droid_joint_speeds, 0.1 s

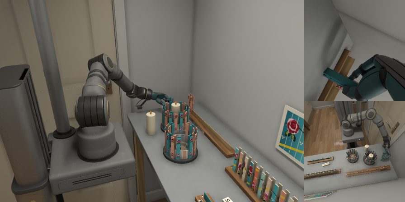R joints -78 65 -25 79 -69 56 62, 476 334 57, 54 -75 -38, 83 56 6, 7, tips 14 25 104, 15 51 106, 5 38 53. Torso joints 587. Base. Camera 38 -751 634, 27 86 -43, 95 -30 -2

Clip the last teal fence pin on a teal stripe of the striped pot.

[0.00, 0.00, 0.00, 0.00, 0.00, 0.00, 0.00, 0.80, -0.011, -0.017, 0.000, -0.012, 0.014, 0.000, 0.000, -0.005, 0.043, 0.000, 0.000, 0.000, 0.00]
